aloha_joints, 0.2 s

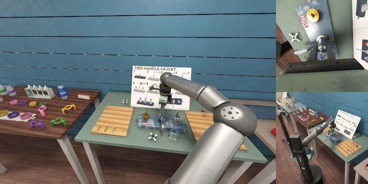R joints -78 -47 -96 92 -47 84 -47, 362 -400 130, 1 0 -100, 53 -85 0, 30. Torso joints 377. Base. Camera 3 94 595, 68 -54 -49, -62 -79 0
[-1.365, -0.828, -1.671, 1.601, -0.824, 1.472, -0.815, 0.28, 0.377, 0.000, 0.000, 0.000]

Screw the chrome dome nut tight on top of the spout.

[-1.395, -0.752, -1.770, 1.592, -0.738, 1.423, -0.395, 0.00, 0.377, 0.000, 0.000, 0.000]
